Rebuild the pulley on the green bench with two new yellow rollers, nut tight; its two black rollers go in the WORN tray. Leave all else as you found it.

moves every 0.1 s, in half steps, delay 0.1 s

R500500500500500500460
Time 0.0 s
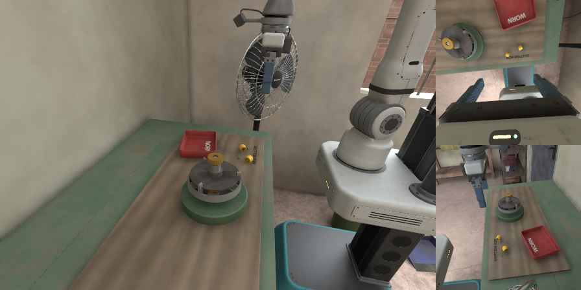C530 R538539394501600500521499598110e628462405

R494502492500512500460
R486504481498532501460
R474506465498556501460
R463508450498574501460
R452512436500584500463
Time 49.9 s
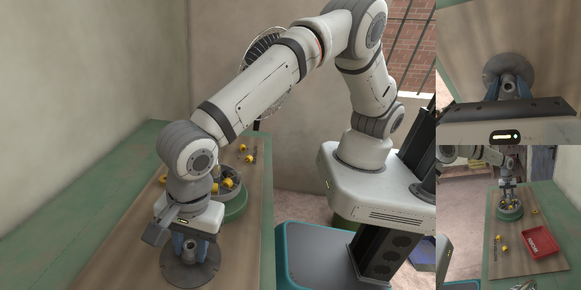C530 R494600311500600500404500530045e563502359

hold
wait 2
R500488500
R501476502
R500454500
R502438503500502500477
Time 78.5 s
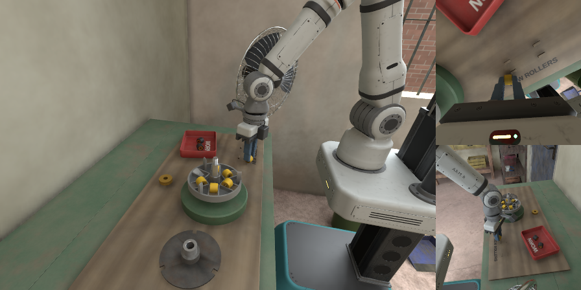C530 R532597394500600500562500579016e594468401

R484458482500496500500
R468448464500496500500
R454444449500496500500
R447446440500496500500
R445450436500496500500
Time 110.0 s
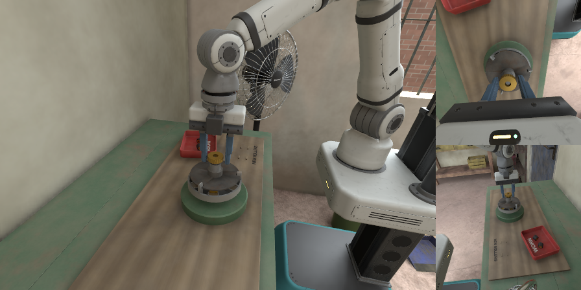C530 R505572351500600500600500494043e583476385

R500500500501384502500
R500500500501384502500
R500498500500384500500
R500500500502384499500
R500500500502384499500
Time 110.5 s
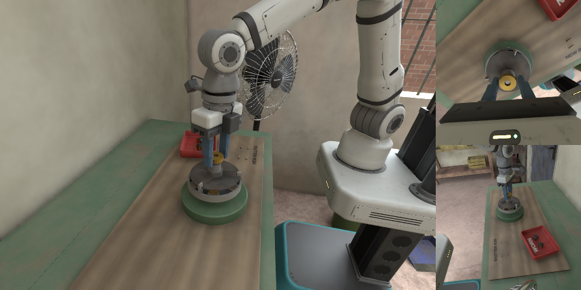C530 R505572351500600500557500582043e583475385

R500500500501382502500
R500498500500382500500
R500498500500384500500
R500500500500384500500
R501500502501384502500
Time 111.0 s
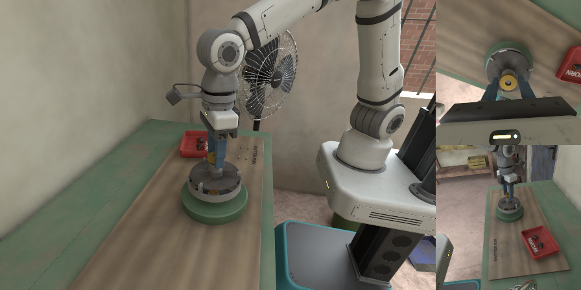C530 R505572351500600500459500591043e583476385

R500500500501384502500
R502500499501384502500
R500500500500384500500
R500498500500384500500
R500500500500384500500
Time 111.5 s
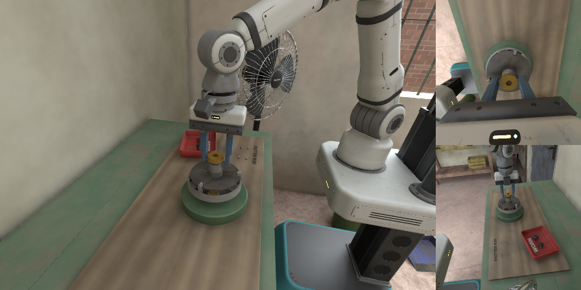C530 R505572351500600500400500502043e583476385

R500500500501382502500
R500500500501382502500
R500498500501384502500
R500500500500384500500
R500500500500386500500
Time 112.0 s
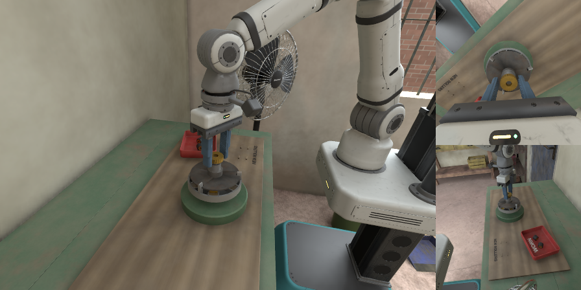C530 R505572351500600500447500415043e583476385

R500500500501392502500
R500500500501414502500
R502498499500442500500
R500500500500470500500
hold
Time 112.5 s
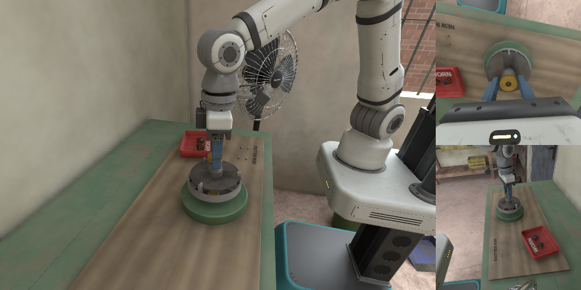C530 R505572351500600500509500400043e583476385

hold
R500498500500502500460
R500498500500502500460
R500500500500500500460
hold
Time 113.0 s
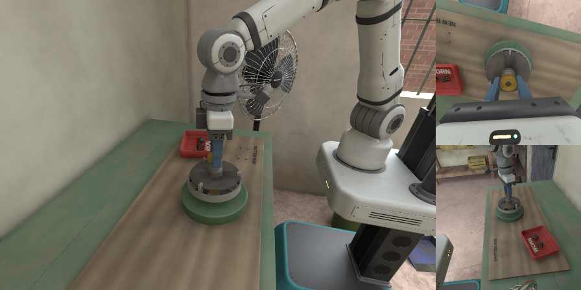C530 R505572351500600500510500401034e583476385

hold
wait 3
R501500502500532500500
R501500502500564500500
R501500502499592498500
R501500502499606498500
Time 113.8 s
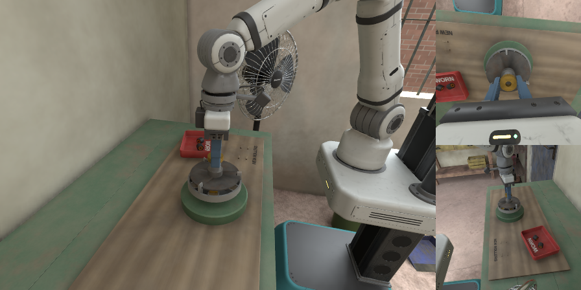C530 R505572351500600500482500402034e583476385

R501500502499616498500
R501500502500618500500
R501500502500618500500
R501500502500618500500
R502500503500618500500
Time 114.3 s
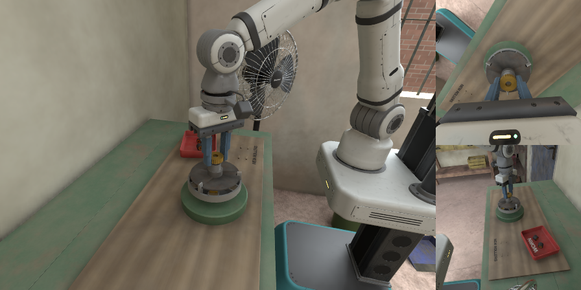C530 R505572351500600500412500453034e583476385

R502500503500618500500
R502500503500618500500
R502500503500618500500
R502500503499618498500
R504500502499616498500
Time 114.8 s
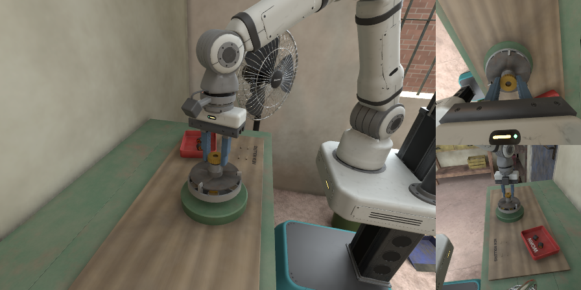C530 R504572351500600500420500560034e583476385

R504500502499616498500
R504500502499618498500
R504500502499618498500
R504500502497618500500
R504500502497618500500
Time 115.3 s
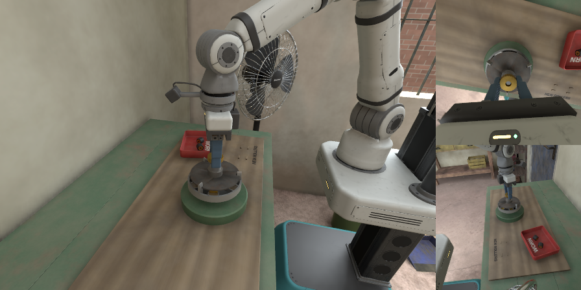C530 R504572351500600501500499600034e583476385

R503500500497618500500
R503500500497618500500
R503500500497618500500
R503500500498618501500
R503500500498618501500
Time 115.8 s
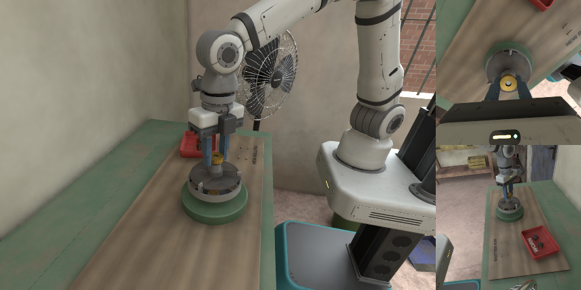C530 R505572351500600500590500543034e582476385

R503500500498618501500
R503500500500616500500
R502500499500616500500
R502500499500610500500
R502500499500586500500
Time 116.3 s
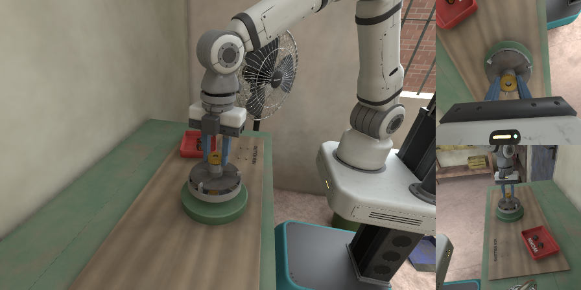C530 R505572351500600500589500453034e583476385

R502500499500558500510
R502500499500530500509
hold
hold
hold
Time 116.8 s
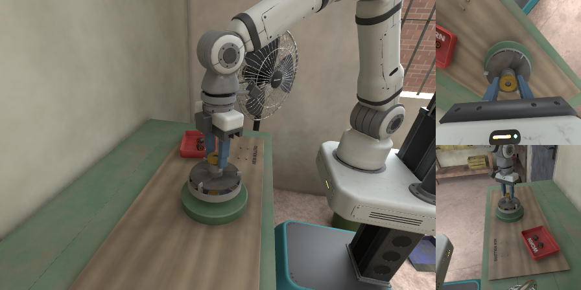C530 R505572351500600501558500419043e583476385

hold
R498498501500470500500
R498498501500438500500
R500500500500410500500
R500500500500394500500
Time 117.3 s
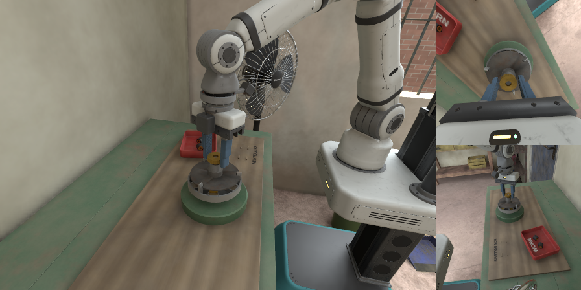C530 R505572351500600501584500446043e583476385

R500500500500388500500
R500498500500386500500
R500500500500386500500
R500500500500386500500
R501500502500386500500
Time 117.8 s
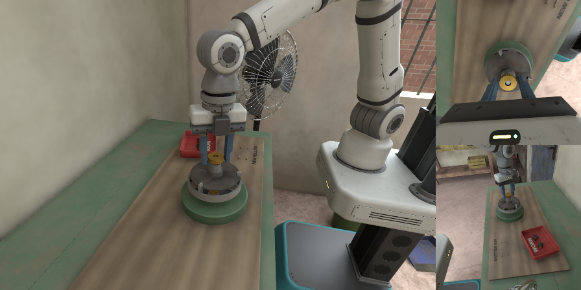C530 R505572351500600500595500532043e583476385

R501500502500386500500
R500498500501386502500
R499500498501386502500
R502500499500386500500
R500500500500386500500
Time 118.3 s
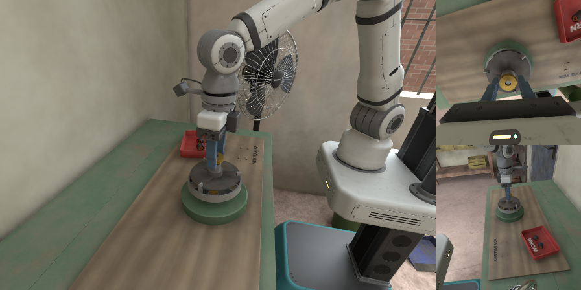C530 R505572351500600500523500597043e583476385

R500498500500386500500
R500498500501386502500
R500500500501386502500
R500500500501386502500
R500500500502386499500
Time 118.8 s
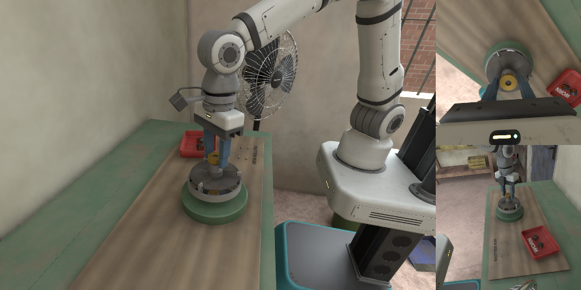C530 R505572351500600500430500572043e583476385

R500500500502386499500
R500500500500386500500
R501500502500386500500
R501498502501386502500
R500500500501388502500
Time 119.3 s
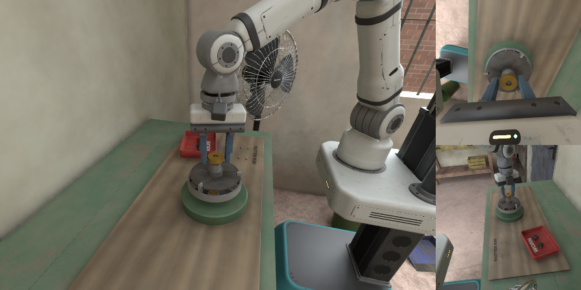C530 R505572351500600500402500479043e583476385

R502500499500388500500
R500500500500394500500
R500500500500416500500
R500498500500444500500
R500500500500472500500
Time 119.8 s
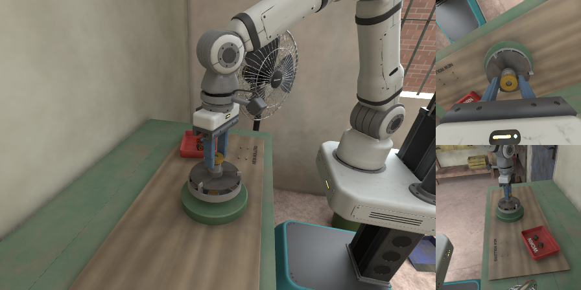C530 R505572351500600500452500412043e583476385

R500500500
R500500500500498500500
R500498500500500500460
R500500500500500500460
R500500500500500500460
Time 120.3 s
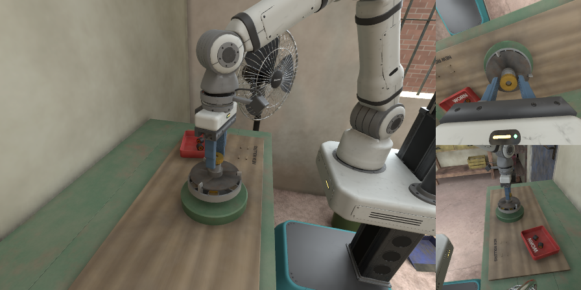C530 R505572351500600500459500409041e582476385

R500500500500500500464
hold
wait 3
R501500502500532500500
R501500502500564500500
R501500502500592500500
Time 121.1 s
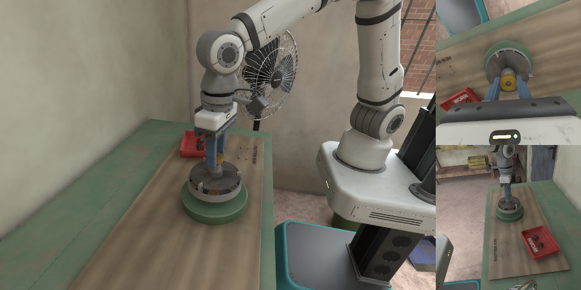C530 R505572351500600500453500412034e583476385

R501500502500608500500
R501500502500618500500
R501500502500618500500
R501500502500618500500
R501500502498620501500
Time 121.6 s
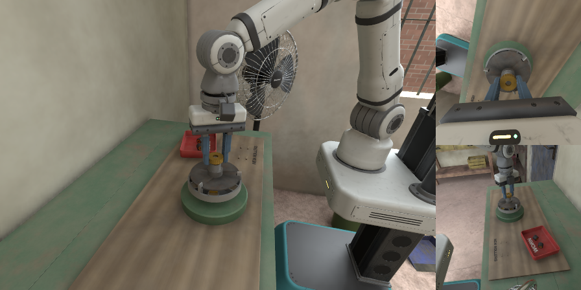C530 R505572351500600501400500494034e583476385

R501500502498620501500
R501502502499618498500
R501502502499618498500
R501504502499618498500
R503506500499620498500
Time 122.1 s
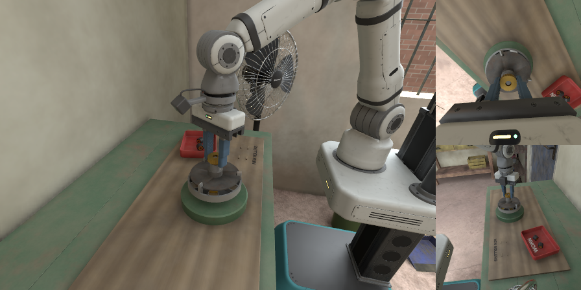C530 R505572351500600501436499577034e583476385

R503508500497620500500
R503510500497618500500
R503512500497618500500
R503512500497620500500
R503514500497618500500
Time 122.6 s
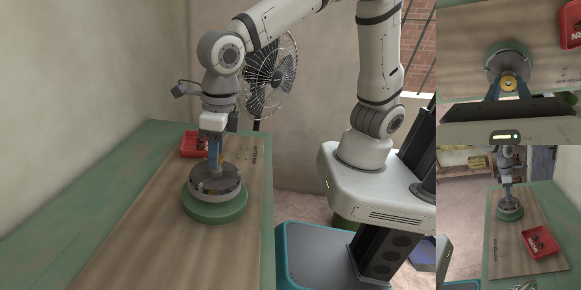C530 R505572351499600501533500594034e582476385

R503514500499610498500
R503514500499600498500
R503514500497574500500
R503514500497546500500
R503512500499522498500
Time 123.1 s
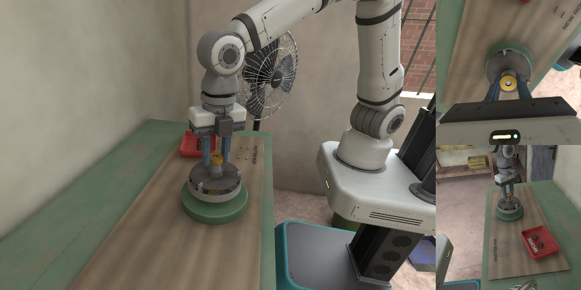C530 R505572351499600501594500534034e582476385

hold
hold
R503512500499546498500
R503512500499586498500
R503512500499586498500
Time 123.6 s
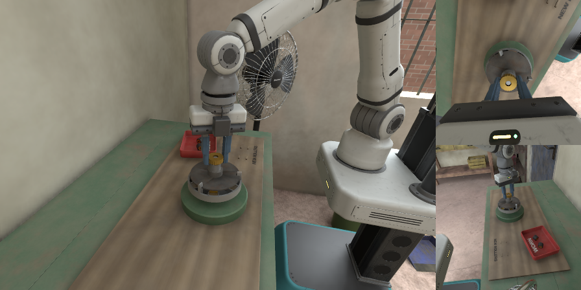C530 R505572351499600500599501515034e583476385

R503512500499558498500
R503512500499530498500
hold
hold
R503512500499546498500
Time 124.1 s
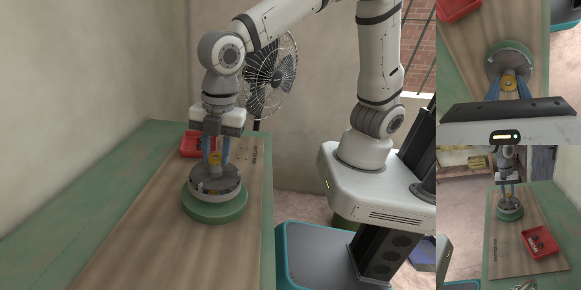C530 R505572351499600500595501470034e583476385

R503512500499586498500
R503512500499586498500
R503512500500562497500
R501512502500536497500
hold
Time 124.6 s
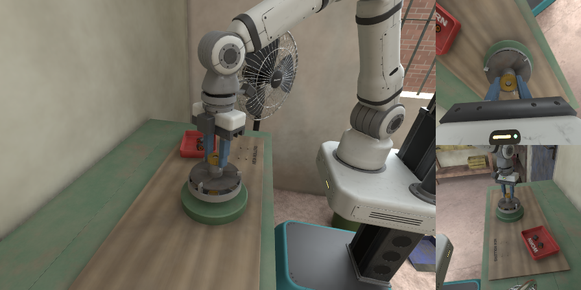C530 R505573351499600500571500429034e583476385

hold
R500512500500522500500
R500512500500532500500
R500510500500528500500
hold
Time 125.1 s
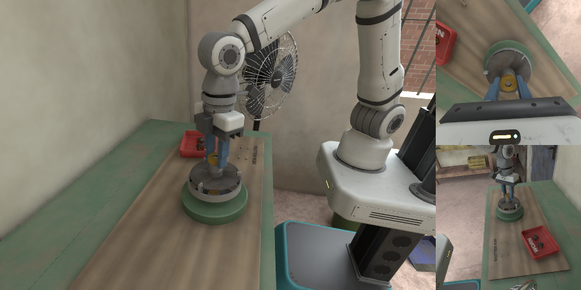C530 R505573351499600500558500419035e583476385

hold
R500504500
R500500500500504497511
hold
hold
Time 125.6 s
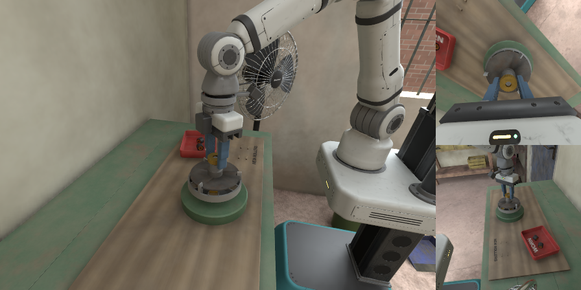C530 R505573351500600500555500417046e582476385

hold
R500496500500502500514
R500488500
R500476500
R502458499
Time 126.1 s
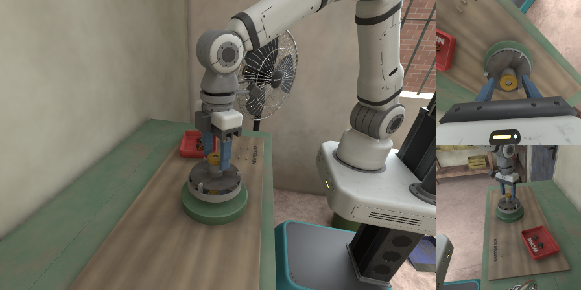C530 R505571351500600500554500416060e583476385

R503442500
R500428500
R500422500
R500430500
R501444502
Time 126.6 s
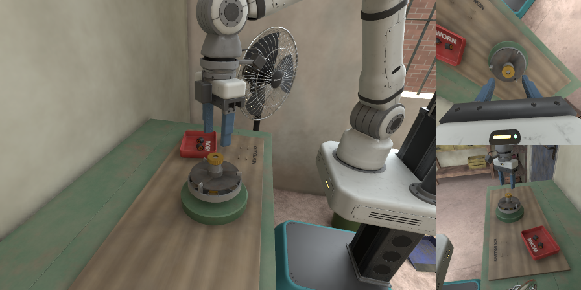C530 R505555351500600500554500416060e587473387

R500462500
R500478500
R500490500
hold
R500500500
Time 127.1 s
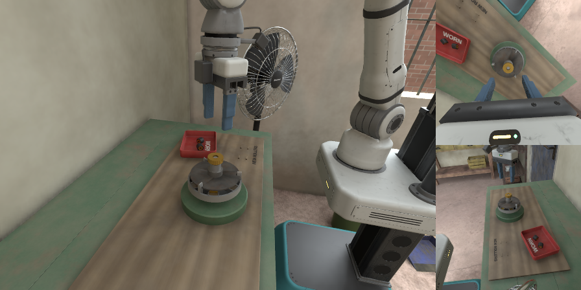C530 R505548351500600500554500416060e589472388

hold
hold
hold
hold
hold
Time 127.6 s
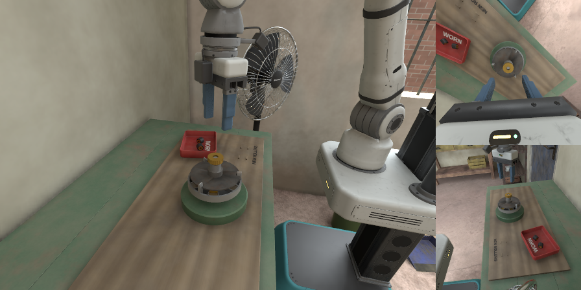C530 R505548351500600500554500416060e588472388

hold
hold
hold
hold
hold
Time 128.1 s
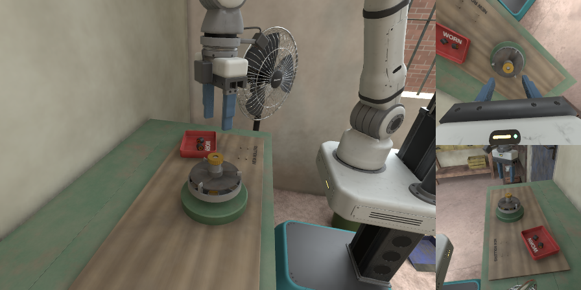C530 R505548351500600500554500416060e588472388

done
